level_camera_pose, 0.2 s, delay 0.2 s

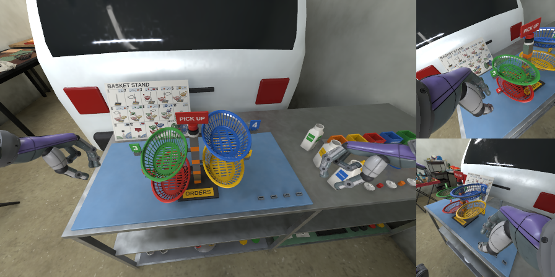R 302 331 208, -45 87 -22, -44 0 90, 19, tips 15 30 124, 24 64 126, 6 64 125, -10 40 66. L -298 324 231, 26 96 -5, -9 -2 -100, 20, tips 15 -29 125, 24 -64 125, 6 -64 125, -10 -40 66. Base. Head -6 44. Camera 1387, 0 69 72, 100 0 0
R575583302455587478456500590019t500500500i500500500m500500500r500500500 L426581308526596495491498400020t500500500i500500500m500500500r500500500 B500500500 E500500

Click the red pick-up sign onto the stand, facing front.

R575583302455587478456500590020 L413583289544589489479498402020 E499500
